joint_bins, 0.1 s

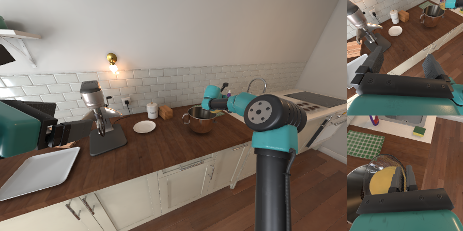R joints 5 30 83 -85 61 -91, 738 -527 296, 34 -76 -55, -85 -50 16, 10. L joints -53 -29 132 -59 40 -143, 323 170 487, 84 -36 -40, -48 -84 -25, 94. Camera 59 -19 618, 86 -18 -48, -21 -98 0

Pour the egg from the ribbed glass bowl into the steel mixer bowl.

126 131 124 127 135 120 0 128 128 128 128 128 128 255
